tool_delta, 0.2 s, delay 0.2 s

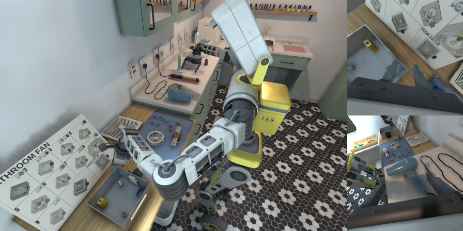R 117 533 1192, -44 57 -69, -85 0 53, 110. L -282 664 427, -49 87 -8, -17 0 99, 42. Base. Camera 773, 0 64 76, 100 0 0

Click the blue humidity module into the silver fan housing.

R500500500 L477561488517500471507 B500500500
